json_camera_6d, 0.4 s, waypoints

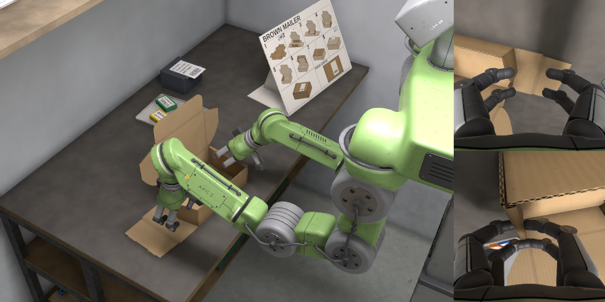R -13 26 1695, -56 38 73, -63 38 -68, 5, tips 19 -23 131, 18 -2 129, -18 6 132, -18 -3 132. L -133 171 1488, 0 62 79, -49 68 -54, 45, tips 19 32 131, 18 -30 131, -18 -30 131, -18 30 131. Base. Camera 1202, 0 -75 -66
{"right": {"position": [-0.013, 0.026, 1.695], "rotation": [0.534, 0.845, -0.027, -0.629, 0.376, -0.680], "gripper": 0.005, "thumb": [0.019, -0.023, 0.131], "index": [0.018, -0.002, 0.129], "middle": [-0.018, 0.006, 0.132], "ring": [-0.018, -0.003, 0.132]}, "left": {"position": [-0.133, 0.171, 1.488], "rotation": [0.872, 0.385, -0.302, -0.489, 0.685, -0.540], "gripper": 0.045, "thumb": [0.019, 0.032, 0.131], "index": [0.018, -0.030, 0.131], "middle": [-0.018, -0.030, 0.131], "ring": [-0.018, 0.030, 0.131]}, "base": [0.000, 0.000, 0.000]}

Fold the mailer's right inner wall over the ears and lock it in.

{"right": {"position": [-0.097, 0.015, 1.714], "rotation": [0.619, 0.785, 0.031, -0.514, 0.434, -0.740], "gripper": 0.000, "thumb": [0.019, -0.008, 0.123], "index": [0.018, -0.021, 0.113], "middle": [-0.018, -0.021, 0.112], "ring": [-0.018, 0.021, 0.112]}, "left": {"position": [-0.205, 0.232, 1.471], "rotation": [0.932, 0.245, -0.269, -0.343, 0.837, -0.427], "gripper": 0.046, "thumb": [0.019, 0.031, 0.130], "index": [0.018, -0.030, 0.131], "middle": [-0.018, -0.031, 0.131], "ring": [-0.018, 0.031, 0.131]}, "base": [0.000, 0.000, 0.000]}
